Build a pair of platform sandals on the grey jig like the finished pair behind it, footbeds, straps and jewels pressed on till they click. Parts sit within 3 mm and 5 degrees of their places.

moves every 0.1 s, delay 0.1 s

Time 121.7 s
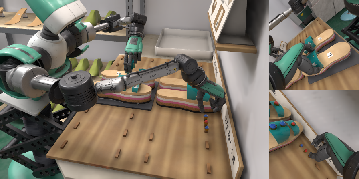C530 R567622423505600501599495515028t515525625i524568625m507568625r490540566l479539559e460587396 L495614499500600500519500598057t515489624i524418625m507418625r490458556l478458551e468589595

R500509501
R499503501
hold
R500500500500501500500
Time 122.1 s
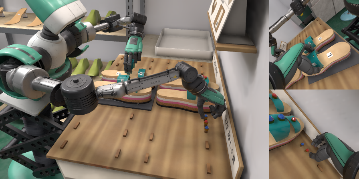C530 R567627422505600501599495515028t515525625i524568625m507568625r490540566l479539559e460589396 L495613499500600500519500598057t515489624i524418625m507418625r490458556l478458551e469589595

R500500500
hold
hold
R499501501 L501502499500499500500
R499503502 L502505498
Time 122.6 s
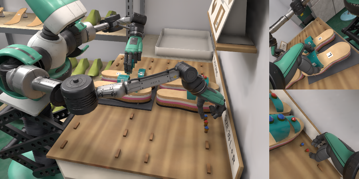C530 R567627422505600501599495514028t515525625i524568625m507568625r490540566l479539559e460589396 L495614499500600500519500598057t515489624i524418625m507418625r490458556l478458551e469589595

R499508503 L502506498
R499511504 L501506499
R499515503499499500500
R499518501
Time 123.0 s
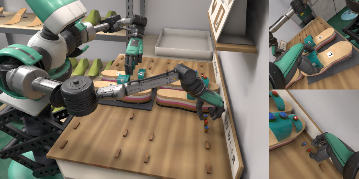C530 R567630424505600501599495514028t515525625i524568625m507568625r490540566l479539559e460591396 L495616499500600500518500598057t515489624i524418625m507418625r490458556l478458551e469590595

R499518500500500500500e500505499
R500514500e500503499
R500508500
R500506500
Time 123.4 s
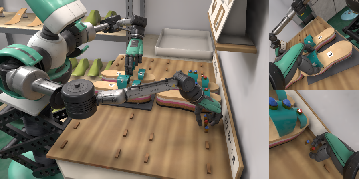C530 R567637424505600500599495514028t515525625i524568625m507568625r490540566l479539559e459593395 L496616499500600500518500598057t515489624i524418625m507418625r490458556l478458551e469590595

hold
R500505500
hold
hold
R500500500 L501501500
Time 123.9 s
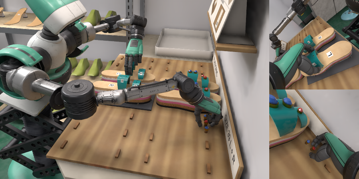C530 R567638424505600500599495514028t515526625i524568625m507568625r490540566l479539559e460593395 L495616499500600500518500598057t515489624i524418625m507418625r490458556l478458551e469590595

R500496500t501499500 L501502500
R500493500 L500503500e499497500
R500491500 L499503500
L499503500i500515498m498516497r500499500
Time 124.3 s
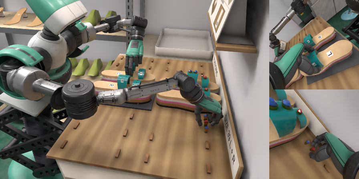C530 R567636424505600500599495514028t515525625i524568625m507568625r490540566l479539559e460593395 L496617499500600500518500598057t515489624i524418625m507418625r490458556l478458551e469590595

L500504500
R500500500t499500500
hold
hold
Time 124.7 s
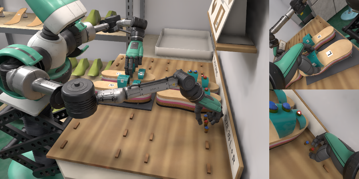C530 R567635424505600500599495514028t515525625i524568625m507568625r490540566l479539559e460592395 L496618499500600500519500598057t516490624i525418625m506418625r490457556l478458551e468590595

hold
L500502500
L499504500
L500506500
L500509500
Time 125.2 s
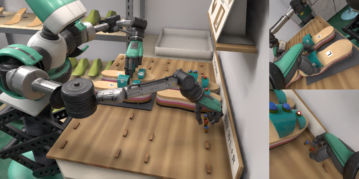C530 R567635424505600500599495514028t515525624i524568625m507568625r490540566l479539559e459592395 L495619499500600500518500598057t515490624i525418625m506418625r490457556l478458551e468590595

L500512500
L500514501
L500515501t502469495i498514499m500514497
L501516501
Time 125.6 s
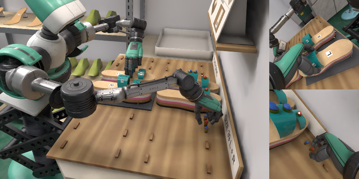C530 R567635424505600500599495514028t515525624i524568625m507568625r490540566l479539559e459592395 L495619499501600500518500598057t515491624i525419625m506419625r490457556l478458551e468591595

L501516501
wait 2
R502501500t500506500i500495500m500495500 L501512501t501484499i499507500m500507499
R503501500 L501508501t499500500i500501500m500501500
Rt500505500i500495500m500495500 L501503501t500501500i500499500m500499500
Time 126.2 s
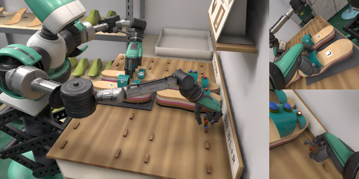C530 R566635424505600500599495514026t515526625i524567625m506567625r490540566l479539559e460592395 L495620499501600500518500598057t515491624i524419625m506419624r490457556l478458551e468591595

Rt500505500i500495500m500495500 L500499501t500501500i500499500m500499500
Rt500505500i500495500m500495500 L500496501t500501500i500498500m500498500
Rt500505500i500494500m500495500 Lt500502500i500498500m500498500
Rt500502500i500499500m500499500 Lt500504500i500495500m500495501r500501502l501502502
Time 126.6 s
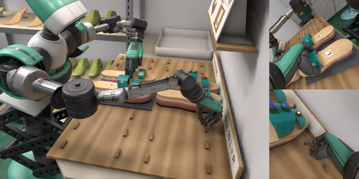C530 R567636424505600500599495514013t515533625i524560626m506560625r490540566l479539559e460592396 L496619499500600500518500598062t515493624i524416625m506416624r490457556l478458551e468591595

Rt501505498i499498499m500499499r500500499l500500499 Lt500502500r500502506l500501502
Rt501510496i499496498m500497498r500500497l500500498 Lr500501505l500501504
Rt501511496i499495498l501500497 Lt500499500l500501503
Rt501511497i499494498m499496498r500500497 Lr500500502l501502504
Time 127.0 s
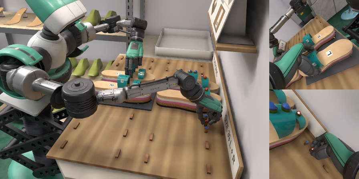C530 R567635424505600500599495514009t515534624i524559625m507558625r490540565l479539558e460592396 L496619499500600500518500598069t515496624i524411625m506411625r490459561l478459553e468591595

Rr500500497l501501497 Lr500500502
R500499500i499494498r500500497 L500499500r500500502l501501504
R500494500r500500497l500500498 L500494500r500500502l500500502
R500487500r500501497l500500498 L500485500r500500502l500500502
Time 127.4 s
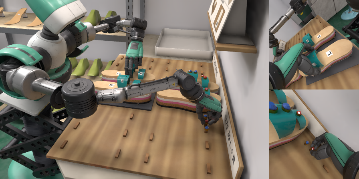C530 R567635424505600500599495514008t514535624i524559625m506558624r490540561l479540555e460592396 L496619499500600500518500598069t515495624i524411625m506411625r490459563l479461558e468591595

R498476502 L500471500
R495466503 L502461501t500495501i500503500m500503500r500501501e506486493
R488461507r500501498l500501498 L514466503500495500500t500489501i500509500m500508500r500501501e505487494
R481465512500498500500 L528479506500489500500t500487500i500512500m500512500e504492495
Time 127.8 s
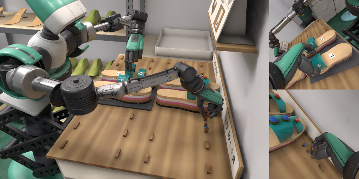C530 R567626425505600500599495514008t514536624i524559625m506558624r490541558l479540553e460588396 L496608499500600500518500598067t515494624i524412625m506412625r490459565l478461560e470587593

R475472516500494501500 L541495509500485500500t500490500i500512500m500512500e502498498
R471479520500491502500i499493498r499501499l500501499 L548506511499482500500t500491500i500512500m500512500
R467486523500490502500 L551512512499481499500t500501500i500501500m500501500
R465491524500491501500e487495484 L551513512500481499500t500495499i499502499m500502499r500500499l501500499
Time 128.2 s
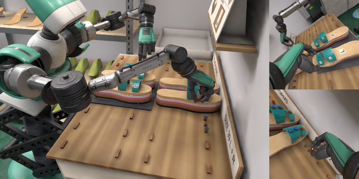C530 R557614431505600501598495521008t514536624i524559625m506558624r490541556l478541551e455583390 L511604502499600499498501600039t515481625i524427625m506426625r490460566l478461560e471586592

R464494524500491501500 L551513511500481499500t500497500i500503500m500504500r500500501l501500500
R464496524499491501500 L551512511499480498500t500496500m500505500r500500501
R464497524500491502500 L551513511499480498500t500500501i500500501m500501500
R464497524500492502500 L551513511500480498500t500495499i500502499m500502499r500500499e509500490
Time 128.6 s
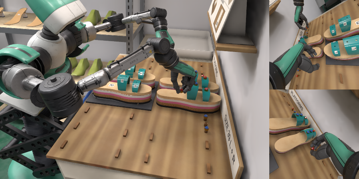C530 R542611441504600500594496534007t514536624i524558625m506558624r490542556l478541551e450582384 L533609507500600498471502596031t515477624i524430625m506431625r490460566l479461559e474587590

R464497524500492501500e491497492 L551513511500481499500t500498500i500501500m500501500e510498488
R464497525500491501500e492496493 L551512511499481499500t500496499i500503500m500502500e511499485
R464496525500491502500e493496495 L551511511499480498500t500494499i499504500m500503500r500500498l500499498e512500483
R464498525500491502500e495498496 L551513512500480498500t500501500i499500500m500499500r500500501l500499500e514501480
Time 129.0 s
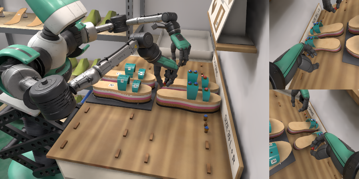C530 R526609451503600500589497545007t514536624i524558625m506558624r490542556l478541551e446581380 L555614512501600497445503584027t515474624i524432625m506432625r490460566l479461560e478587584

R464498524500491501500 L552513511500481498500i500498500m500499500r500500501l500500501e514501476
R465499523500490501500 L551513511500481498500i501498500e516501472
R467499522500491501500 L545512509500482498500e514500472
R470503520500493502500 L537514508500484498500e512502474
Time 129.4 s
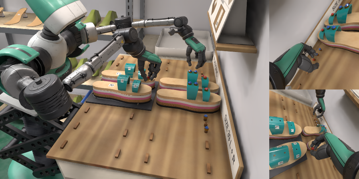C530 R511608461502600500582499557007t514536624i524558625m506558624r490542556l478541551e444580378 L576619517503600497424504565027t515474624i523432625m506432625r490460566l479461560e485587574

R479505514 L525513505500490498500
R488507508 L512513503500496499500
R495506503 L504509501
Rt502510497m501497500r500501500
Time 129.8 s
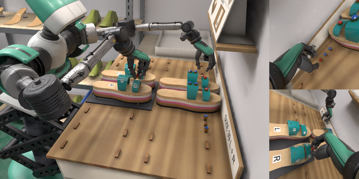C530 R502610467500600500579500562007t514536624i524558625m506558624r490542556l478541551e444580378 L587625520504600497415505553028t515475624i524432625m506432625r490460566l479461560e488589565

R500499500
hold
L500500500
hold
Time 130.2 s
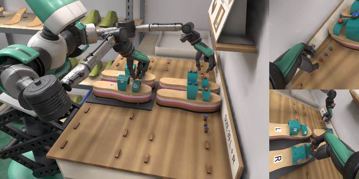C530 R501611467500600500579500561008t515535624i524558625m507558625r490543556l478541551e444581378 L588626520504600497415505553028t515475624i524432625m506432625r490460566l479461560e488589565

hold
hold
R499502500 L498502498
R500504500i498492497m499497498 L498505497
R500506500 L498511496
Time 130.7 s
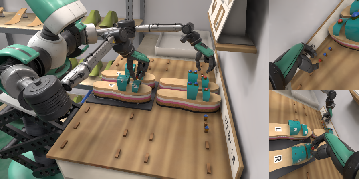C530 R501612467500600500579500562008t515535624i524558625m507558625r490543556l478541551e444581378 L587626519504600497415505553028t515475624i524432625m506432625r490460566l479461560e488589565

R500505500 L498516496
L498519498
L499518500
L499515500
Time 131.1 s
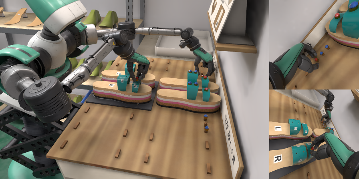C530 R501613467500600500579500562007t515535624i524558625m506558625r490543556l478541551e444582378 L587633518504600497415505553028t515475624i524432625m506432625r490460566l479461560e488592566

L500509499
hold
hold
L500503500t500499500
